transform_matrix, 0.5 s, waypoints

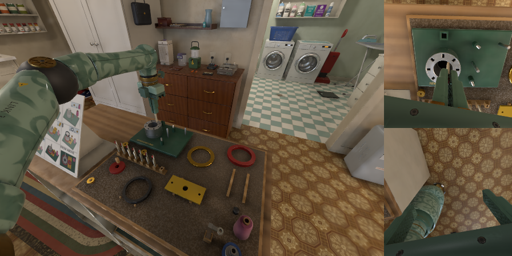R 402 -363 233, -1 0 -100, 0 -100 0, 110. L 636 412 148, 0 -1 -100, -21 -98 1, 4. Base. Camera 197 36 469, 73 33 -60, 41 -91 0
right matrix: 1.000 -0.002 -0.008 0.402 -0.002 -1.000 0.001 -0.363 -0.008 -0.001 -1.000 0.233; gripper: 0.110
left matrix: 0.978 -0.209 -0.003 0.636 -0.209 -0.978 -0.005 0.412 -0.002 0.006 -1.000 0.148; gripper: 0.004
base: 0.000 0.000 0.000

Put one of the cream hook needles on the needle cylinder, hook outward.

right matrix: 1.000 -0.002 -0.009 0.402 -0.002 -1.000 0.001 -0.363 -0.009 -0.001 -1.000 0.232
left matrix: 1.000 -0.010 -0.001 0.648 -0.010 -1.000 -0.005 0.422 -0.001 0.005 -1.000 0.143; gripper: 0.000
